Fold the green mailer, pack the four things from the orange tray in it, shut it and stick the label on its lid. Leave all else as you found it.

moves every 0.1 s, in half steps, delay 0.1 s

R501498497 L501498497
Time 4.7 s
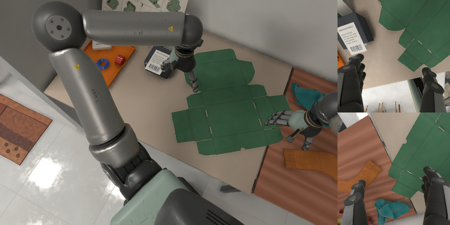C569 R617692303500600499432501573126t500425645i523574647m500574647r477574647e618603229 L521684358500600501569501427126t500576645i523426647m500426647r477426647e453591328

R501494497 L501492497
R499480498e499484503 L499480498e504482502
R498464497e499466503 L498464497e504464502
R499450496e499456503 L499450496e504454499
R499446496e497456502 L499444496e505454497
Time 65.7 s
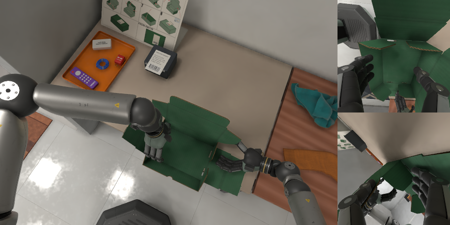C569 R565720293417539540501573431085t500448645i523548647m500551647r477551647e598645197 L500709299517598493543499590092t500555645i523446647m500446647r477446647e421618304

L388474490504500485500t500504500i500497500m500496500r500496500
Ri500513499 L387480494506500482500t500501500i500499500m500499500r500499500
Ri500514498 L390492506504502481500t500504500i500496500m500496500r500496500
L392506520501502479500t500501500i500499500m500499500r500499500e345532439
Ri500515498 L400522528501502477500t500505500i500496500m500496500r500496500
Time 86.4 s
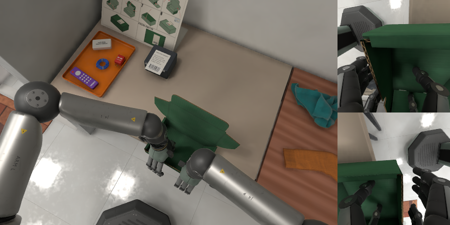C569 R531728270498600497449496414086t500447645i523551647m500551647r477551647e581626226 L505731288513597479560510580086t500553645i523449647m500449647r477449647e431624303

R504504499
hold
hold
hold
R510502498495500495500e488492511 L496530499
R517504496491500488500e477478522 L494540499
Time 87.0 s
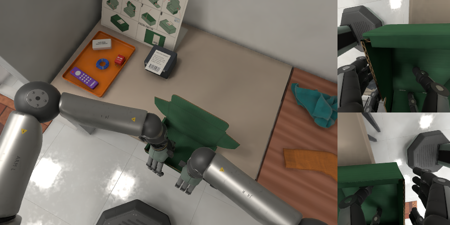C569 R531729270498600496449495414086t500447645i523551647m500551647r477551647e580627227 L505731288513597479560510580086t500553645i523449647m500449647r477449647e431624303

R521504493490500486500e473470523 L492542500492502508500
R526502490490502486500e481476515 L488540501
R533502484491502488500 L486540503
R535502481493504487500 L483538506
R531500484493504489500 L481538507t500509501
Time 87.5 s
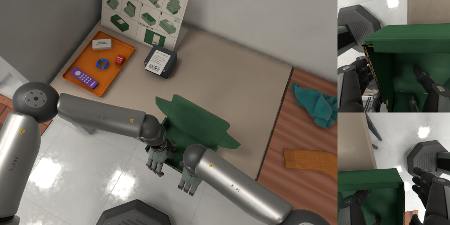C569 R536729268508599489450495414086t500447645i523551647m500551647r477551647e574622231 L505731288515597481561506579087t500554644i523449647m500449647r477449647e431624303

R524498488494504491500e487482507 L479536507
R513500495500506500500e499474496 L485528506
R504500499506508509500t500502500 L491518504t500506501
R502500500 L493518504t500505501
Rt500503500 Lt500504501
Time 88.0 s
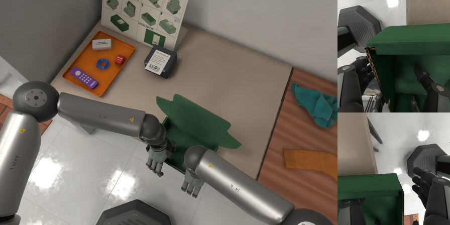C569 R538729267509599489450495414087t500446645i523551647m500551647r477551647e574618231 L506731288514597480563507578089t500556645i523449647m500449647r477449647e431624303

R502500500500504500500
Lt500504501
R502496500500504502500 Lt500503500
R503470514499504506500
R506440532497504513500 Lt500502500
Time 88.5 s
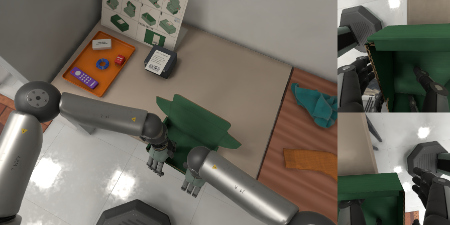C569 R538729267507599489449495414086t500447645i523551647m500551647r477551647e575618230 L506730288513597479562509578088t500555646i523449647m500449647r477449647e431624303

R514416540494504518500
R524412538493504520500t500499500 L490520502t500502500
R530434522494502516500 L495510503t500501500
R530462503495502512500 L500498502
R517486496 L502486501t500501500
